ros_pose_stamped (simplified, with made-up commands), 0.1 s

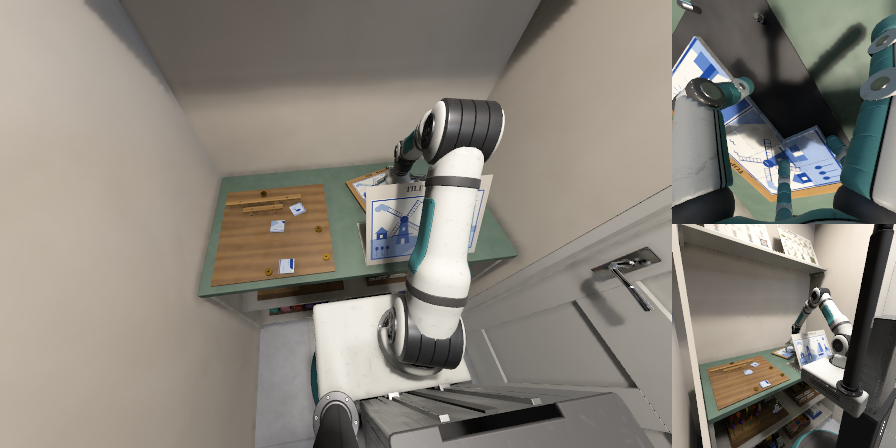R 647 -164 37, 18 -7 -98, -29 95 -12, 115, tips 0 -65 146, 113 -36 129, 39 53 146, -38 53 146, -113 -36 129. Base. Head -8 56. Camera 13 176 778, 55 -8 -83, -13 -99 0
pose: {position: {x: 0.6465, y: -0.1644, z: 0.0374}, orientation: {x: -0.153, y: 0.984, z: -0.049, w: 0.083}}
gripper: {position: 0.1153}
thumb: {thumb_x: 0.0000, thumb_y: -0.0651, thumb_z: 0.1465}
index: {index_x: 0.1125, index_y: -0.0364, index_z: 0.1288}
middle: {middle_x: 0.0392, middle_y: 0.0531, middle_z: 0.1463}
ring: {ring_x: -0.0383, ring_y: 0.0534, ring_z: 0.1464}
little: {little_x: -0.1127, little_y: -0.0365, little_z: 0.1290}
base: {forward: 0.0000, left: 0.0000, turn_left: 0.000}
head: {pan: -0.135, tilt: 0.977}

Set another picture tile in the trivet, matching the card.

pose: {position: {x: 0.6483, y: -0.1635, z: 0.0372}, orientation: {x: -0.152, y: 0.984, z: -0.049, w: 0.083}}
gripper: {position: 0.1154}
thumb: {thumb_x: 0.0000, thumb_y: -0.0646, thumb_z: 0.1464}
index: {index_x: 0.1126, index_y: -0.0364, index_z: 0.1287}
middle: {middle_x: 0.0384, middle_y: 0.0532, middle_z: 0.1464}
ring: {ring_x: -0.0382, ring_y: 0.0530, ring_z: 0.1464}
little: {little_x: -0.1130, little_y: -0.0366, little_z: 0.1288}
base: {forward: -0.0001, left: 0.0000, turn_left: 0.000}
head: {pan: -0.136, tilt: 0.977}
